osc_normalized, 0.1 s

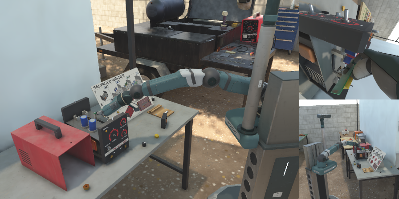R 165 864 201, 63 57 -52, -71 70 -10, 0, tips 7 51 119, 20 40 120, 3 54 127. Base. Camera -911 705 816, 89 -8 -46, -10 -99 -2

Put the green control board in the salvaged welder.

[-0.001, -0.005, -0.016, 0.002, 0.002, 0.004, 1.00, 0.000, 0.000, 0.000, 0.000, 0.000, 0.000, 0.000, 0.000, 0.000, 0.000, 0.000, 0.000]
